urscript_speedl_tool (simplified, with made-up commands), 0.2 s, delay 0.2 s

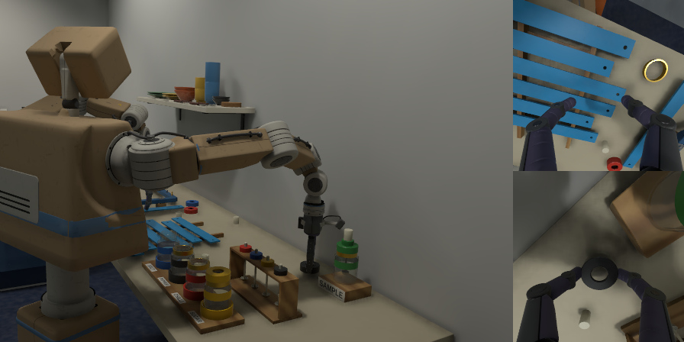R 173 493 1274, 0 100 0, -17 0 -99, 47, tips 0 -31 145, 0 33 146. L -394 426 1607, 0 100 0, -80 0 59, 69, tips 0 43 146, 0 -43 147. Base. Camera 527, 1 18 98, 100 -4 0

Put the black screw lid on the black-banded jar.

right: speedl(in_tool([-0.180, 0.068, -0.142, -0.03, 0.02, -0.81]), a=5)
right: rq_move(189)
right: set_thumb([0.000, 0.000, 0.000])
right: set_index([0.000, 0.000, 0.000])
left: speedl(in_tool([0.002, -0.001, -0.001, 0.00, 0.00, 0.00]), a=5)
left: rq_move(115)
left: set_thumb([0.000, 0.000, 0.000])
left: set_index([0.000, 0.000, 0.000])
set_base([0.000, 0.000, 0.00])
